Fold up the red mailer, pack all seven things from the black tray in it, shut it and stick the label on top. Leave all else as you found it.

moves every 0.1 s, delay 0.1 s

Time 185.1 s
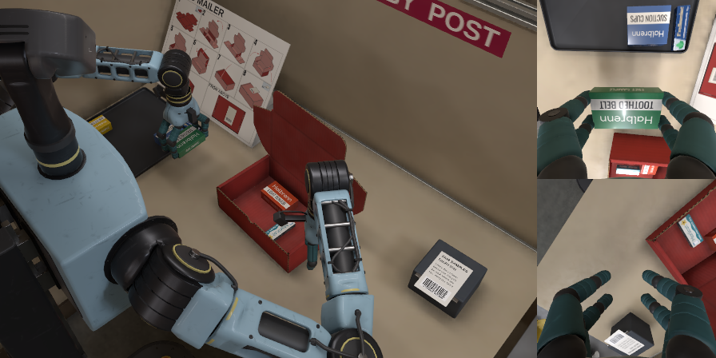C549 R526740404500600500499500600040t518472631i519528631m481528631r481472631e527702329 L452753495499600500569500573083t518549631i519450632m481450632r481550632e376694497

L568499445500504499500
L568499445
L568499445500503499500
L568499445500503499500
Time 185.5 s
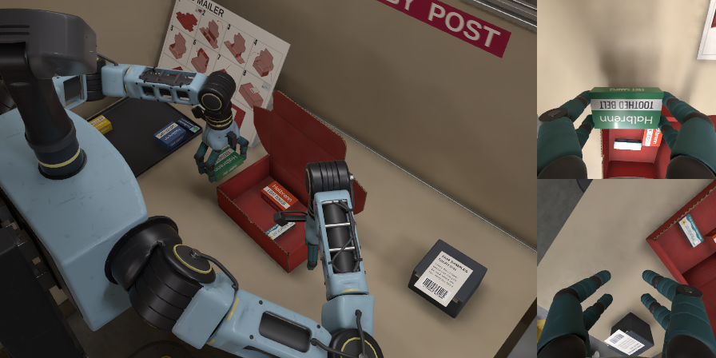C549 R526740404500600500499500600040t518472631i519528631m481528631r481472631e527702329 L477753476499600500572500570083t518549631i519450632m481450632r481550632e403703493

L568499446500503499500
L567499445500503499500
L567499446500503499500
L564499448500503498500
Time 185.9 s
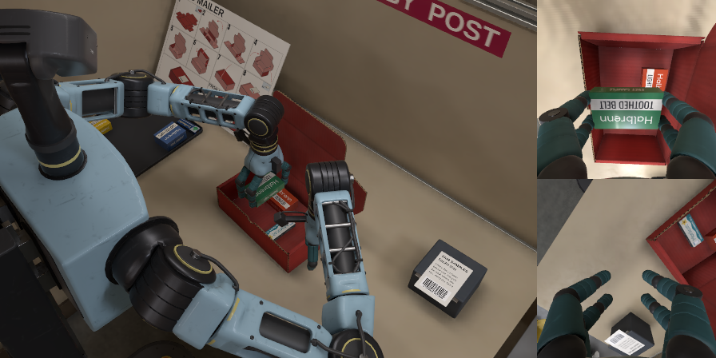C549 R526740403500600500499500600040t518472631i519528631m481528631r481472631e527702329 L498753458498600500574501568083t518549631i519450632m481450632r481550632e429703480

L548501460
L529506475
L513521490
L504536498
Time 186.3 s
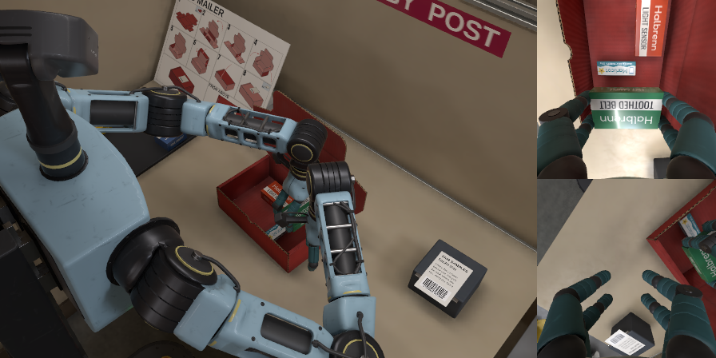C549 R527740403500600500499500600040t518472631i519528631m481528631r481472631e527702329 L520754440498600500576501565083t518549631i519450632m481450632r481550632e447699462

L499547502
L498548502
L498539501
L498528502
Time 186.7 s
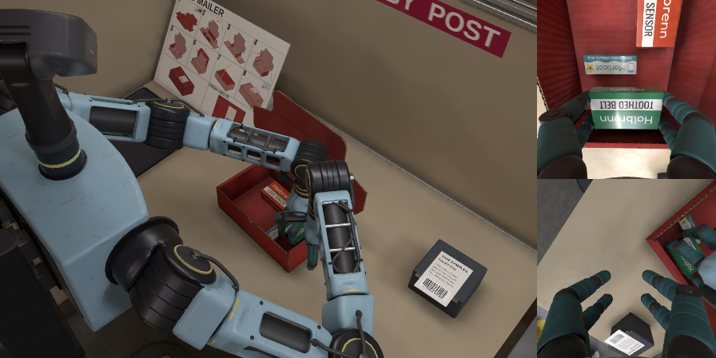C549 R526740403500600500499500600040t518472631i519528631m481528631r481472631e527702329 L521768439499600500576501565083t518549631i519450632m481450632r481550632e448702456

L498517502
L498509502t500490501i500515501m500515501r500485501
Lt500497501i500505501m500505501r500495501
L498501501t500501500i500499500m500499500r500501500
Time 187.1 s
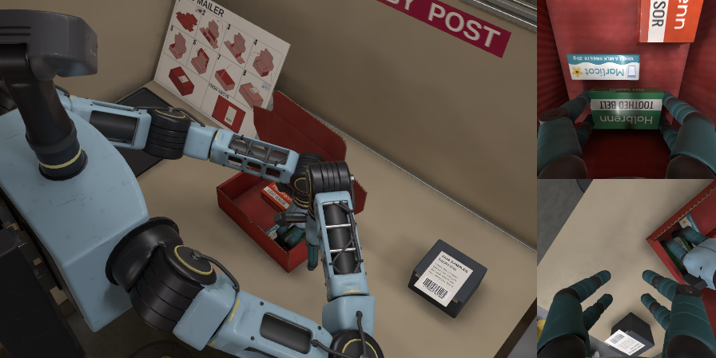C549 R526740403500600500499500600040t518472631i519528631m481528631r481472631e527702329 L521776439499600500576500565083t518549631i519450632m481450632r481550632e448704452

Lt500503500i500497500m500497500r500503500
Lt500505500i500495500m500495500r500505500
Lt500508500i500492500m500493500r500507500
Lt500506500i500494500m500495500
